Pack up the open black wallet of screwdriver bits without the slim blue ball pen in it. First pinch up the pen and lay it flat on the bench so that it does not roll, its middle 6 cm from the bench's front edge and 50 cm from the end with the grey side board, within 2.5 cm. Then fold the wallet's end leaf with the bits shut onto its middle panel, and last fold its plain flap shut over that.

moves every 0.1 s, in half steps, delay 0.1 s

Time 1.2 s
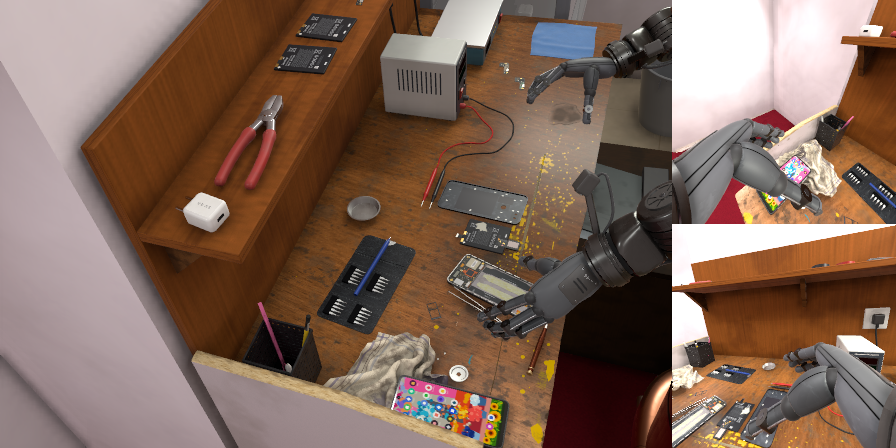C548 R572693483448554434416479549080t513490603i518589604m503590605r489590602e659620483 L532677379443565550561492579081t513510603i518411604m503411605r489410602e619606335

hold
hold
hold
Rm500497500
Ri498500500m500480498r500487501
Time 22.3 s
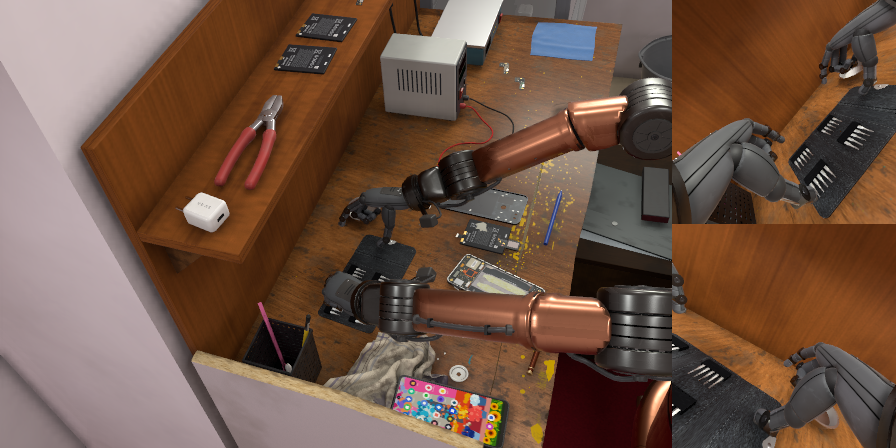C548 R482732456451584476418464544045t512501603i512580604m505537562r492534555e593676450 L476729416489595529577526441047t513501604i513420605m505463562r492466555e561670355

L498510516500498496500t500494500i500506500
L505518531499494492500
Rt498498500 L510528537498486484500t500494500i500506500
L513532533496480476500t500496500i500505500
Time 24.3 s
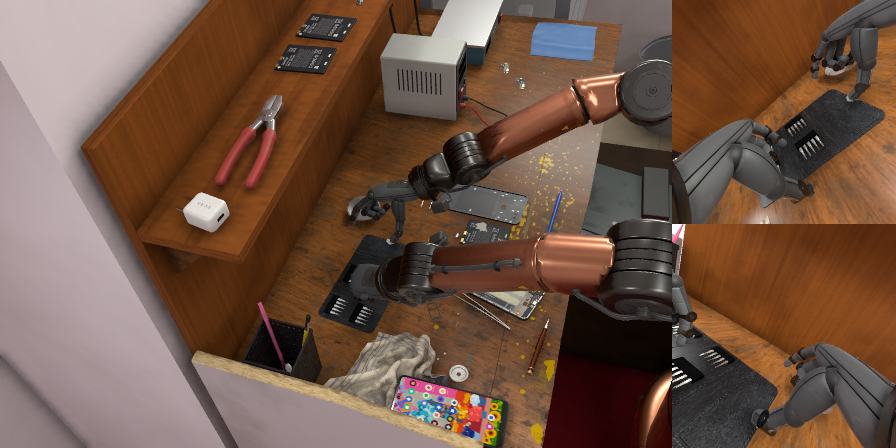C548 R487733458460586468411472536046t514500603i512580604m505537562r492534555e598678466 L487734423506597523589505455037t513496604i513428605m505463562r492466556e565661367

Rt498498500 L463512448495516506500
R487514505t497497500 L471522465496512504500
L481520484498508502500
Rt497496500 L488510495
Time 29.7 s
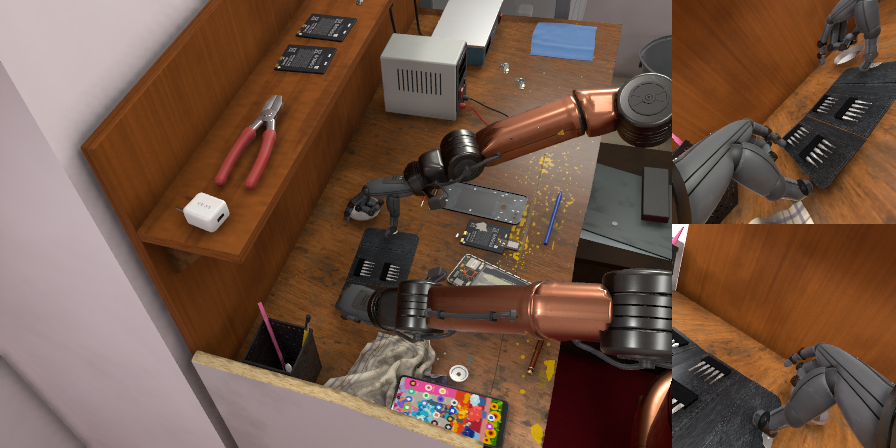C548 R484732460457585468411467531046t512499603i512580604m505537562r492534555e599688467 L482736415495597525585517450037t513495604i512427605m505463562r492466556e562665357

hold
L497508508
Lt500498500
hold
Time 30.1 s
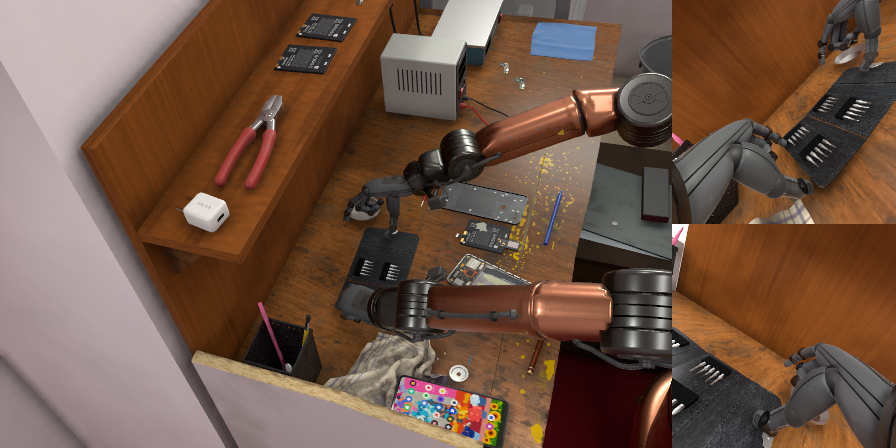C548 R484732460457585468411467531046t512499603i512580604m505537562r492534555e599688467 L482736415495597525585517450037t513495605i512427606m505463562r492466556e562665357

Rt499497499 Lt500497499
Rt499496499
Rt500496499
Lt499499500i503501500
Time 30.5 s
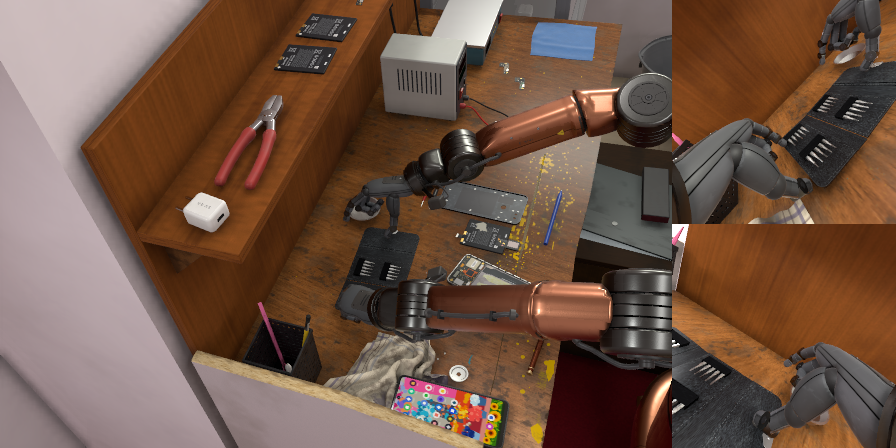C548 R484732460457585468411467531047t511499602i512580604m505537562r492534555e599688467 L482736415495597525585517450035t513493604i512427606m505463562r492466556e562665357

Lt499500500
Rt500497500 L499504508506504505500
Rt499498500 L501500508511506515500t499501500
Rt499499500 L501494510512506519500i502500499
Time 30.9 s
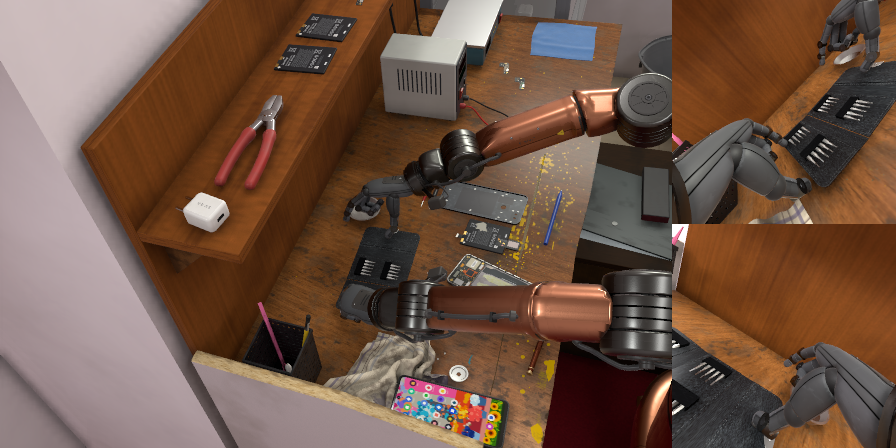C548 R484732460457585468411467531047t512498602i512580604m505537562r492534555e599688467 L482736415494597525585518450034t513492604i513428606m505463562r492466556e562665356

Rt498500500 L501486514512504517500
Rt498501500 L504478520509498513500t500501500
Rt497501500 L506472525502490504500i501499500
L504476522498490498500
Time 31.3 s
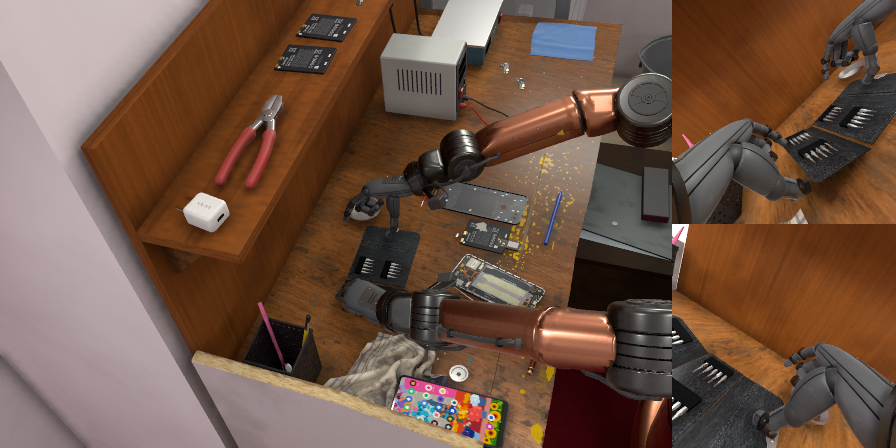C548 R484732460457585468411467531047t512499602i512580604m505537562r492534555e599688467 L482732417482592534581534452035t512493604i514428604m505463562r492466556e562665348

Rt497501500 L501488514498494498500i500500501
Rt497501500 Li500500501
Li499500500
Rt498502501 Li499500500
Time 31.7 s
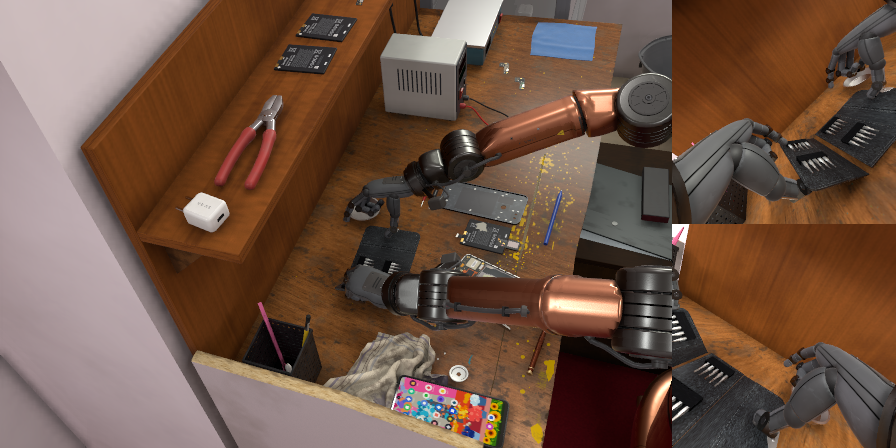C548 R484732460458585468411467531046t512500602i512580604m505537562r492534555e599688467 L483728420481593532583533456036t512494604i514427605m505463562r492466556e564659353

Li499500500
hold
Rt497501500
hold
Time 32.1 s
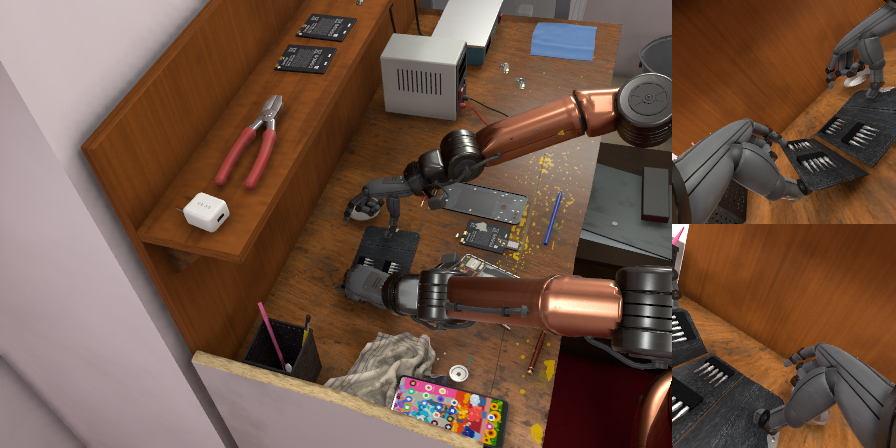C548 R484732460458585468411467531045t512501603i512580604m505537562r492534555e599688467 L483728420481593532583533455036t512494604i513427605m505463562r492466556e564659353

hold
Rt497499500
hold
Rt497498500
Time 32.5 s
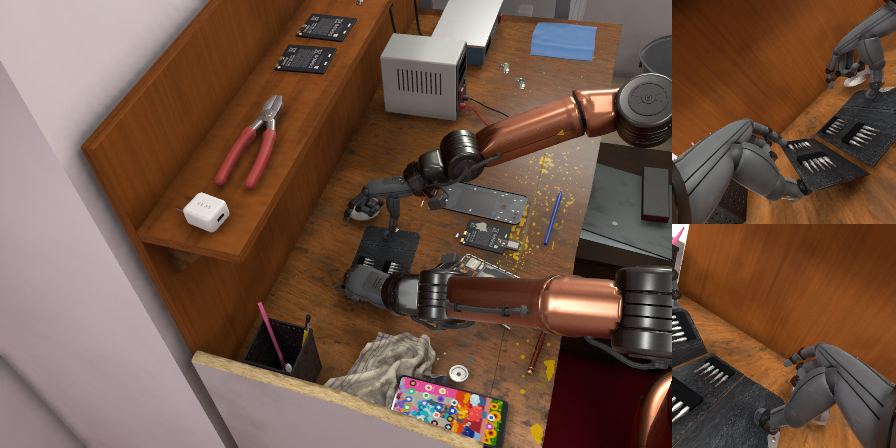C548 R484732460457585468411467531044t512501603i512580604m505537562r492534555e599688467 L483728420481593532583533455036t512494604i513427605m505463562r492466556e564659353

hold
Rt497497500
hold
hold
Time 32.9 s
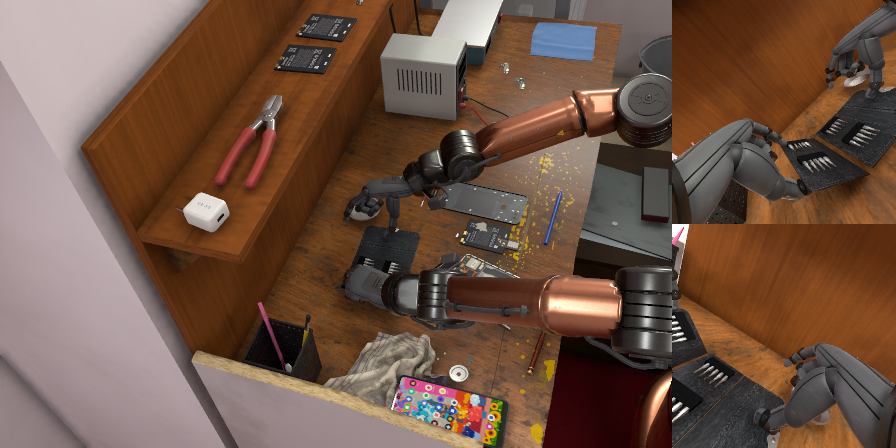C548 R484732460457585468411467531044t512501603i512580604m505537562r492534555e599688467 L483728420481593532583533455036t512494604i513427605m505463562r492466556e564659353

Rt497496499
hold
hold
Rt498495499
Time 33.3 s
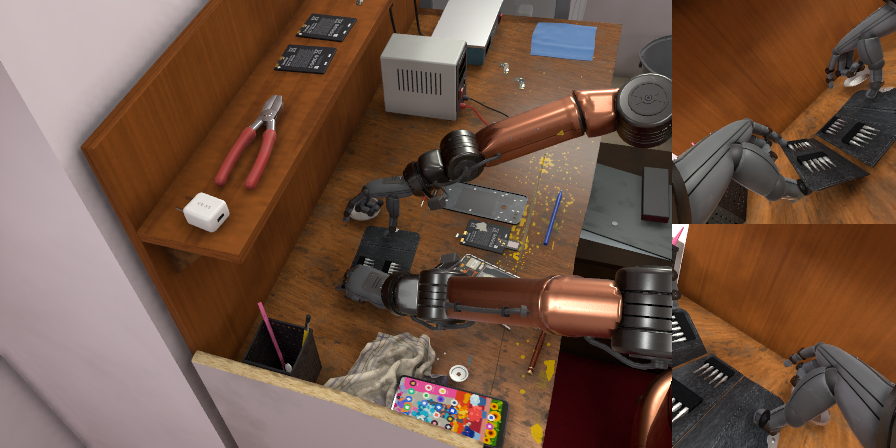C548 R484732460457585468411467531045t512501603i512580604m505537562r492534555e599688467 L483728420481593532583533455036t512494604i513427605m505463562r492466556e564659353

hold
hold
Rt498496500
hold
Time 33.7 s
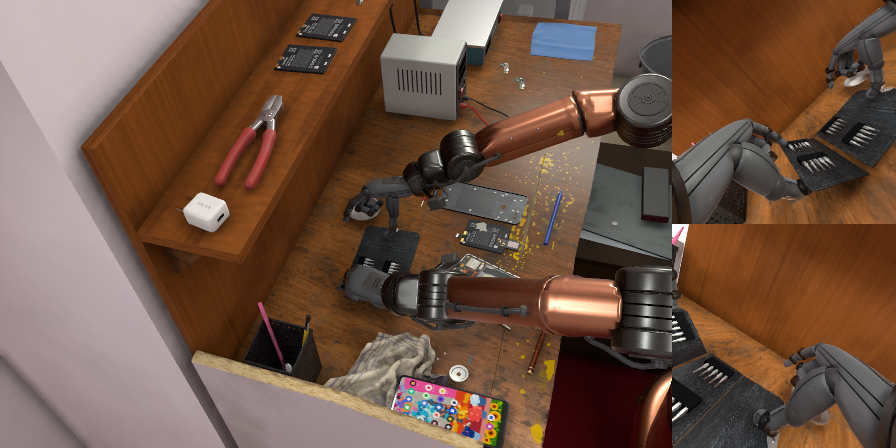C548 R484732460457585468411467531045t512500602i512580604m505537562r492534555e599688467 L483728420481593532583533455036t512494604i513427605m505463562r492466556e564659353

L497500508500502500500
Rt497497499 L504488522496512498500
L510480539493520493500
Rt498496499 L517486548489520489500t501500500
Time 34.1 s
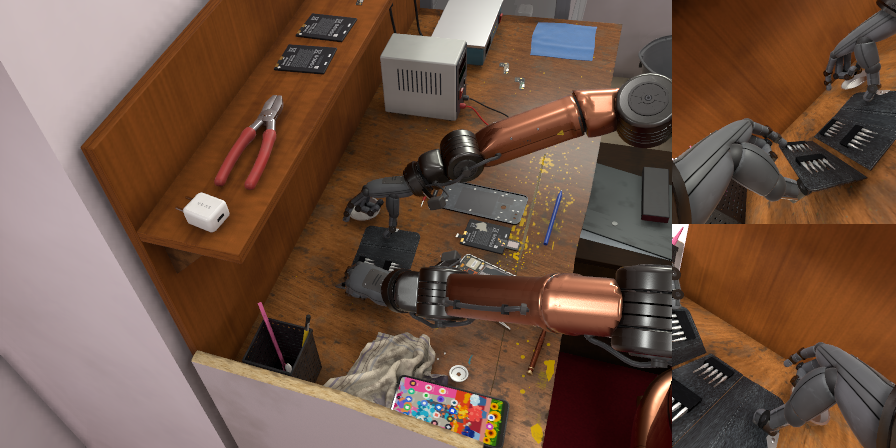C548 R484732460457585468411467531045t512501603i512580604m505537562r492534555e599688467 L484727421482593532582532452036t512494604i513427605m505463562r492466556e564658354

L521498550483516484500
Rt498497500 L521506548480508480500
R487512505 L526510545478502478500
R487506505 L535514534478496480500
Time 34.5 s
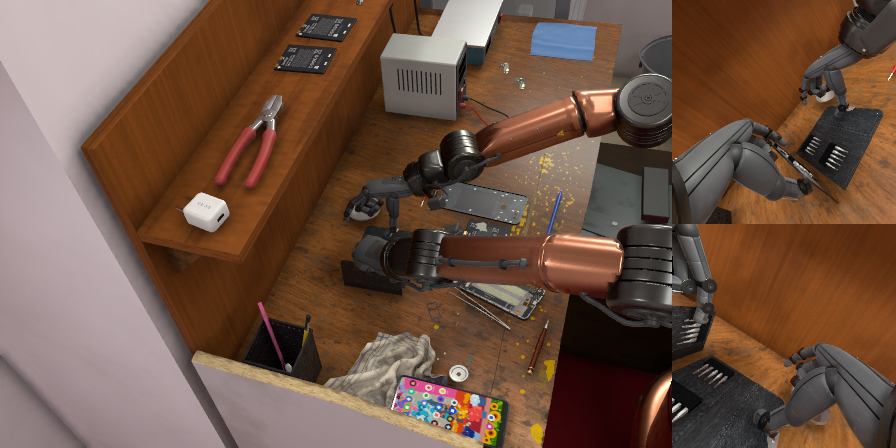C548 R484732460457585468411467531045t512500602i512580604m505537562r492534555e599688467 L489724430494597524578520441036t512494604i513427605m505463562r492466556e566656366

R490498503498500500500 L542520526483492486500
R496484502494502495500 L546526523492484497500
R508474505487506493500t500499500 L542534520502480504500
R532482519477510486500t502500501 L532536517503484506500
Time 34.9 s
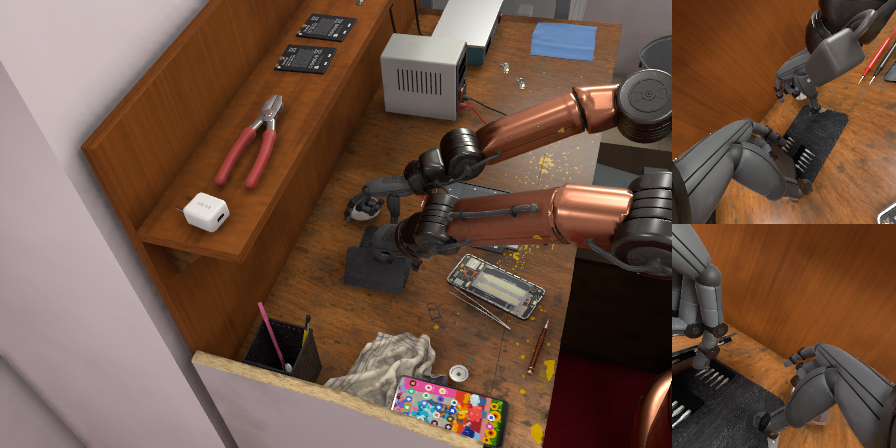C548 R485730460458585467411469533047t510498602i512580604m505537562r492534555e599685468 L499728437504599512583503444036t513494604i513427605m505463562r492466556e571651378

R553502533474510481500 L519536516502490504500
R561510534480500480500 L508530517500494500500
R552510523488492483500 L503520514
R525504511495492489500 L497512508498498498500
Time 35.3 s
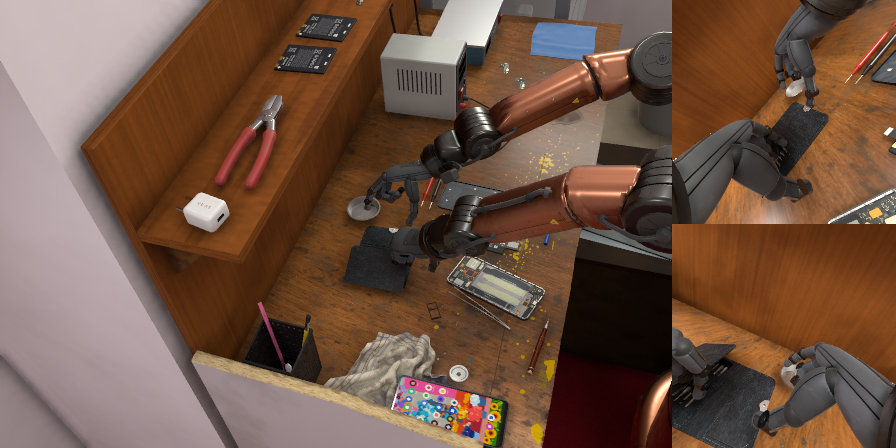C548 R496729464467583456410485541047t512498603i512580604m505537562r492534555e606676480 L505735440500599514587506452036t513494604i513427605m505463562r492466556e575650384

R504502504
hold
hold
hold
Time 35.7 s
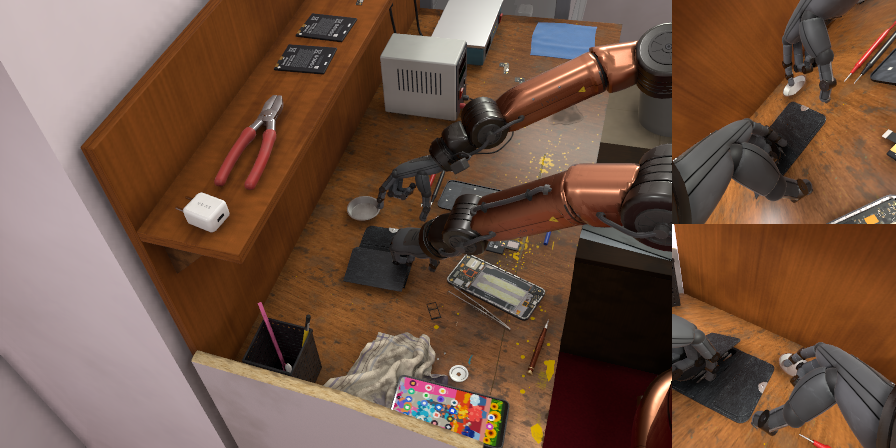C548 R501729465472584453408490538047t512498603i512580604m505537562r492534555e609676483 L505736441501599513588505453036t513494604i513427605m505463562r491466556e575651386

hold
hold
hold
hold
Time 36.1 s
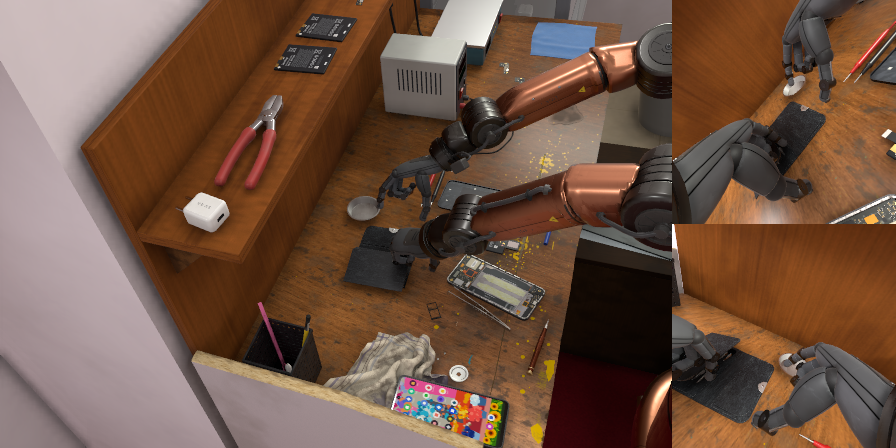C548 R501729465472584453408490538047t512498603i512580604m505537562r492534555e609676483 L505736441501599513588505453036t513494604i513427605m505463562r492466556e575651386

hold
hold
hold
hold
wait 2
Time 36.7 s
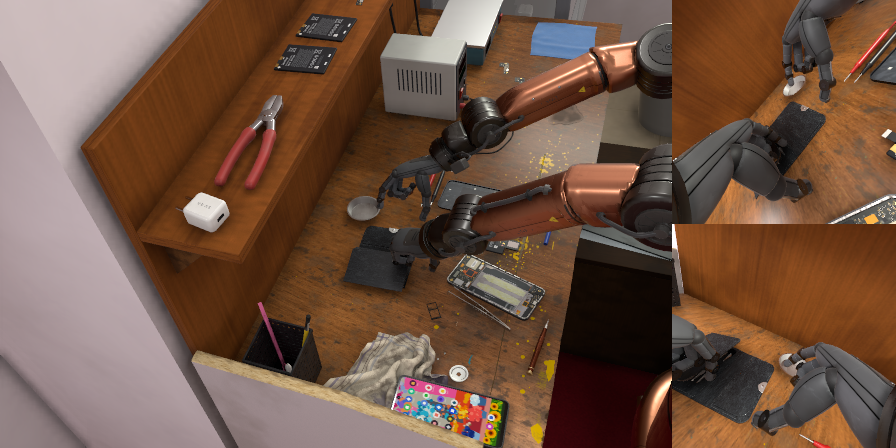C548 R501729465472584453408490538047t512498603i512580604m505537562r492534555e609676483 L505736441501599513588505453036t513494604i513427605m505463562r492466556e575651386

hold
hold
hold
hold
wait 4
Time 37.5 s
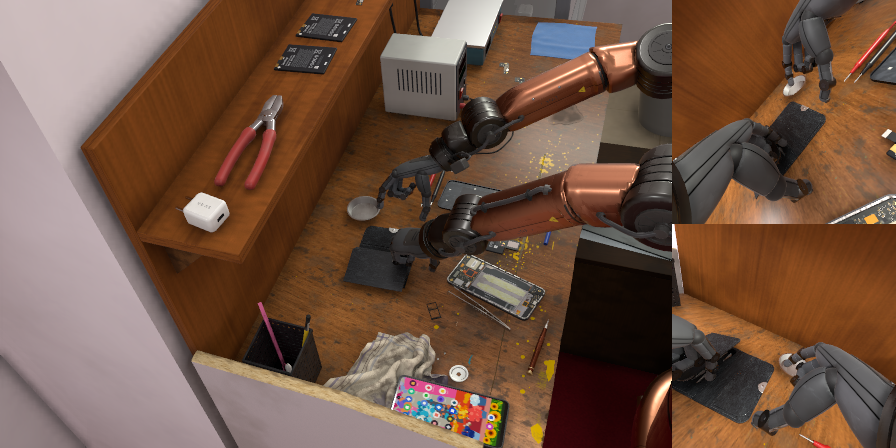C548 R501729465472584453408490538047t512498603i512580604m505537562r492534555e609676483 L505736441501599513588505453036t513494604i513427605m505463562r492466556e575651386

hold
hold
hold
hold
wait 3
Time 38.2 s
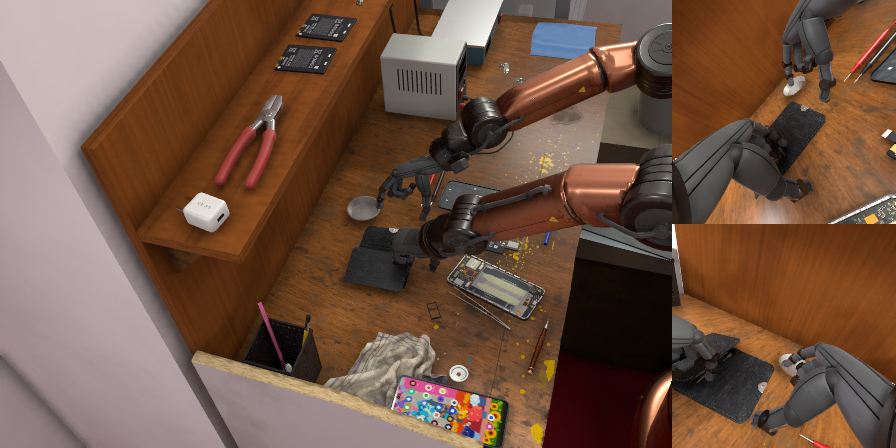C548 R501729465472584453408490538047t512498603i512580604m505537562r492534555e609676483 L505736441501599513588505453036t513494604i513427605m505463562r492466556e575651386

hold
hold
hold
hold
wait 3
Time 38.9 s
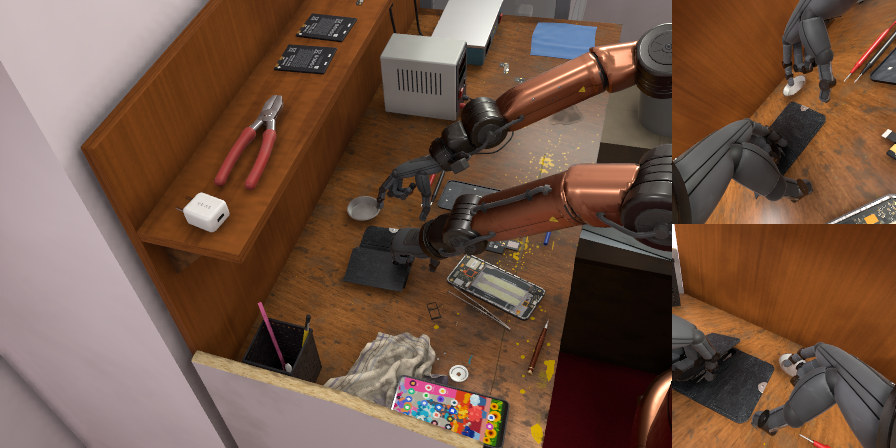C548 R501729465472584453408490538047t512498603i512580604m505537562r492534555e609676483 L505736441501599513588505453036t513494604i513427605m505463562r492466556e575651386

hold
hold
hold
hold
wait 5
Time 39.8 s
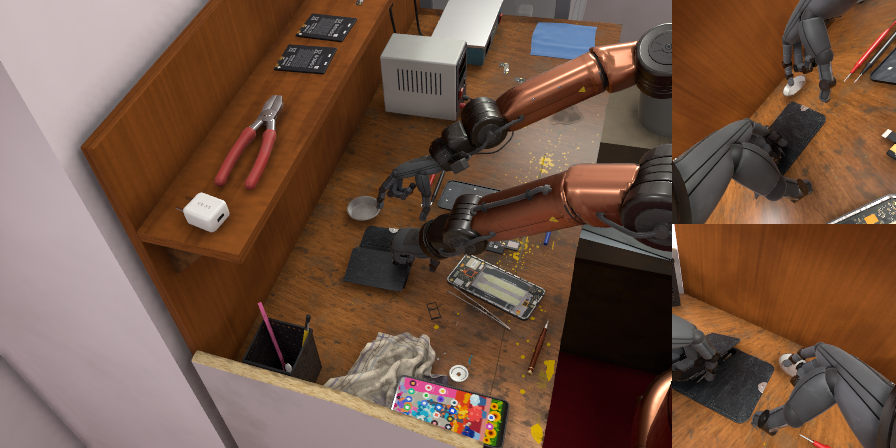C548 R501729465472584453408490538047t512498603i512580604m505537562r492534555e609676483 L505736441501599513588505453036t513494604i513427605m505463562r492466556e575651386

hold
hold
hold
hold
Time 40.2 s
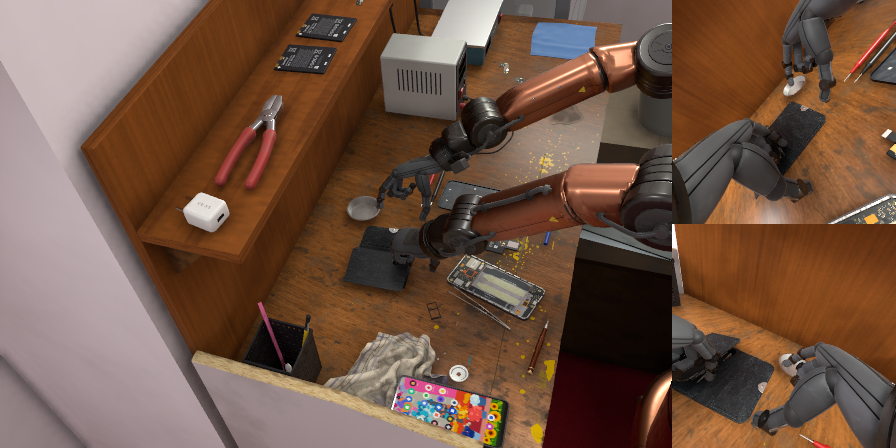C548 R501729465472584453408490538047t512498603i512580604m505537562r492534555e609676483 L505736441501599513588505453036t513494604i513427605m505463562r492466556e575651386

hold
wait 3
L498506504500504498500
L497508506498508498500
L497508510
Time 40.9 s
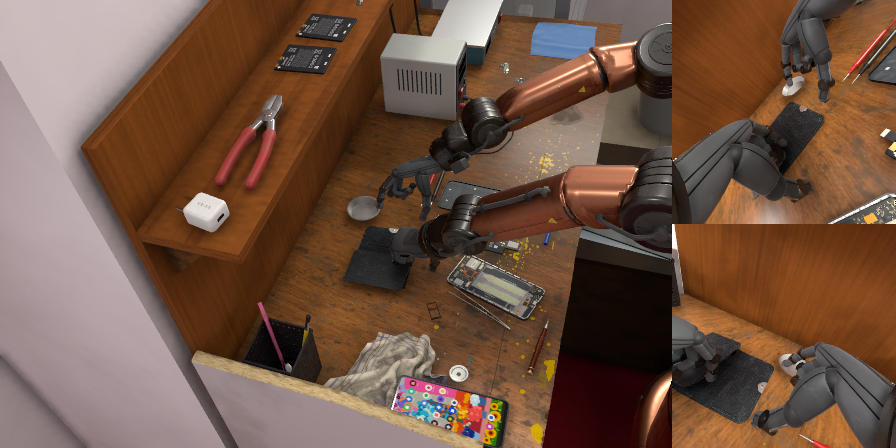C548 R501729465472584453408490538047t512498603i512580604m505537562r492534555e609676483 L505736441502599513587505451036t513494604i513427605m505463562r492466556e575651386

L497504512
L497500510502500500500
L495496506504498500500
L496498504504498500500
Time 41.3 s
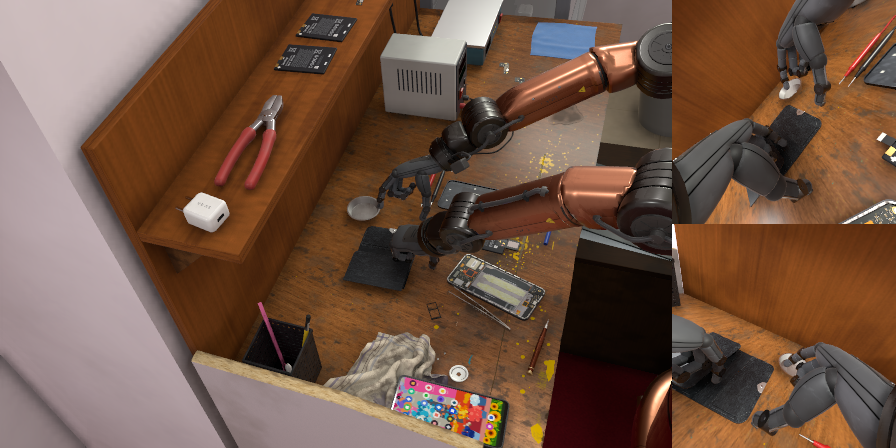C548 R501729465472584453408490538047t512498603i512580604m505537562r492534555e609676483 L505736443502599513586505449036t513494604i513427605m505463562r492466556e574652386

hold
hold
hold
R510508501498496496500 L493490493506502499500
R524512500497492492500e524478524 L483480484514502499500
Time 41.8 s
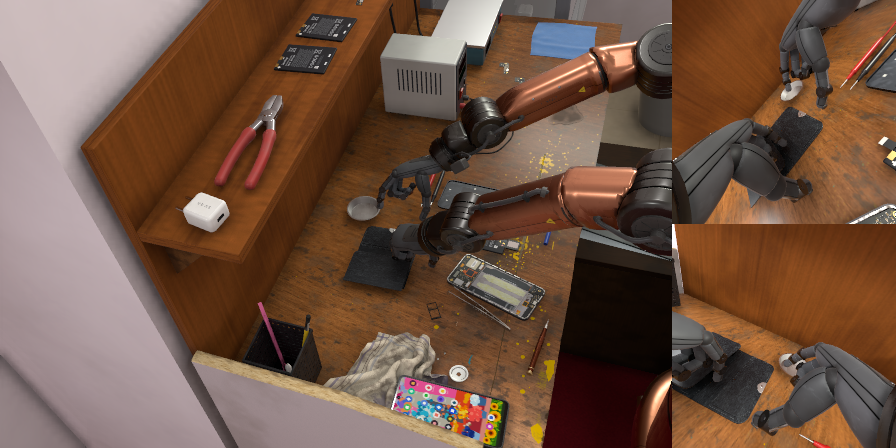C548 R501729465472584453408490538047t512498603i512580604m505537562r492534555e609676483 L505735443502599515587506450036t513494604i513427605m505463562r492466556e574652385

R516514502497494492500e516484518 L465480464516500502500
R500516498e507488507 L453492447512498501500
R494520497e506490505 L448506439510498499500
R492518497e504488502 L455518445510498497500
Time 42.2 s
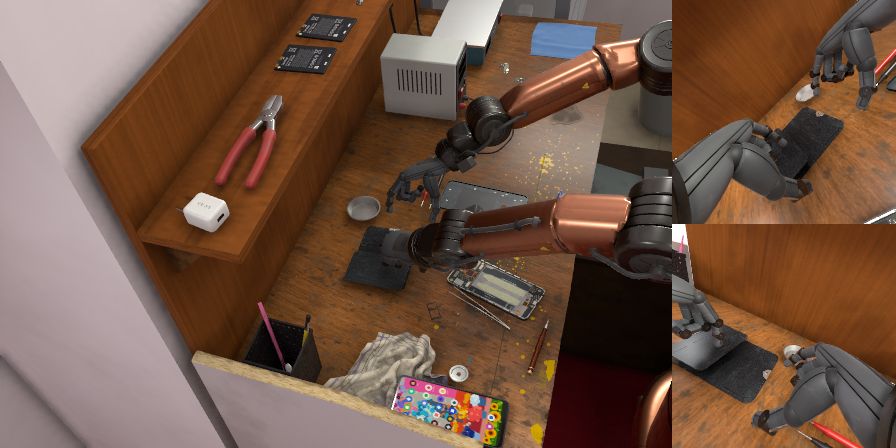C548 R505731465478584451406495535047t512498603i512580604m505537562r492534555e611677485 L500731438502597523586510451036t513494604i513427605m505463562r492466556e569652373

R492516499 L471520465506498497500
R492514499498498498500 L487518487
R494512499 L494514497
R494512499498498496500 L494512495
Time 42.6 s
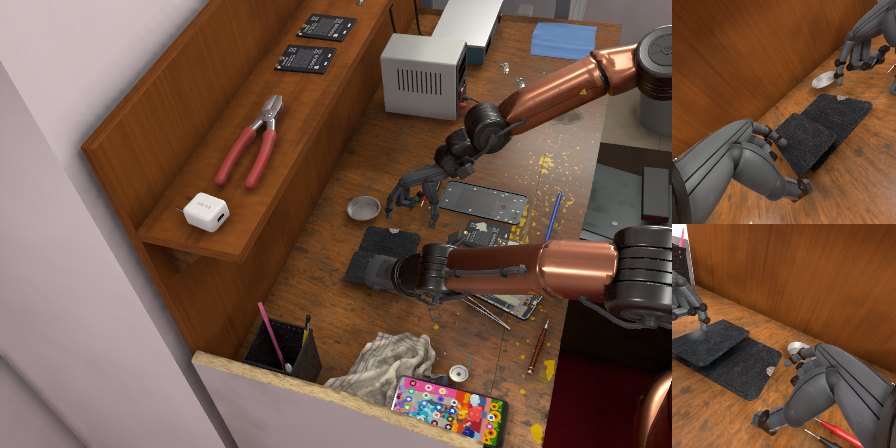C548 R504734464478584451406496534047t512498603i512580604m505537562r492534555e610679485 L493734428503596528587512452036t513494604i513427605m505463562r492466556e565658364

L494512495
L496512498
Li499500500
hold
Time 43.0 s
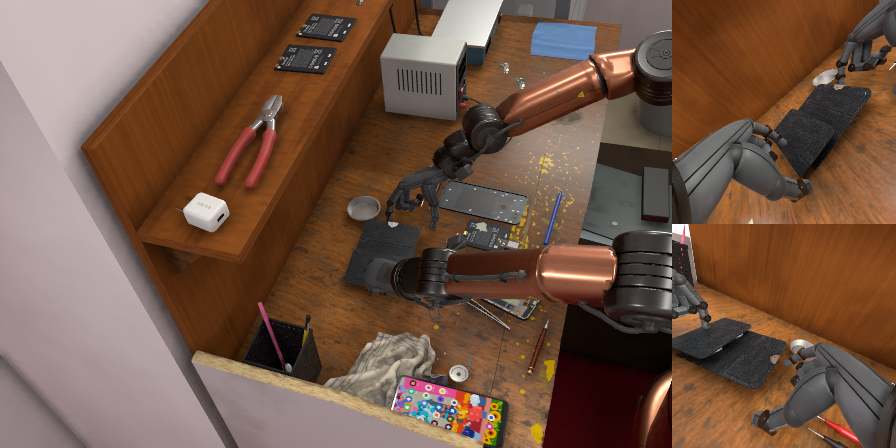C548 R504735463481584449406498533047t512498603i512580604m505537562r492534555e609680484 L493735427502596529587512453036t513494604i513427605m505463562r492466556e565658363

hold
Li499501500
hold
hold
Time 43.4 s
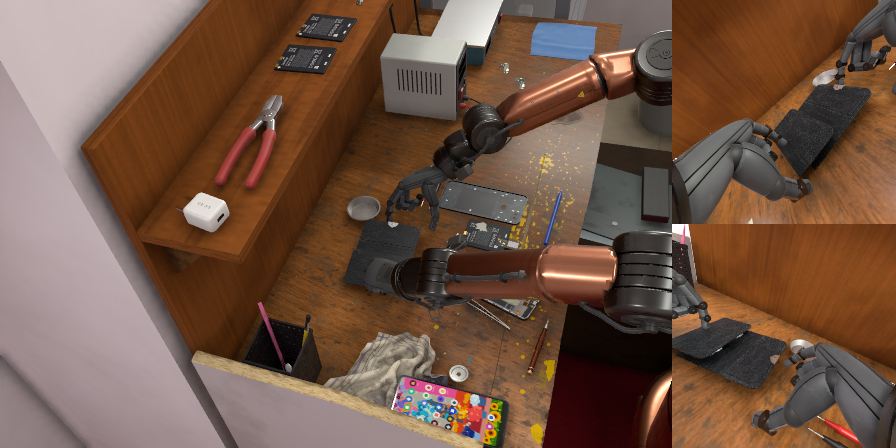C548 R504735463480584449406498533047t512498603i512580604m505537562r492534555e609680484 L493735427502596529587512453036t513494604i513427605m505463562r492466556e565658363

Li499501500
hold
hold
L496510498i499501500
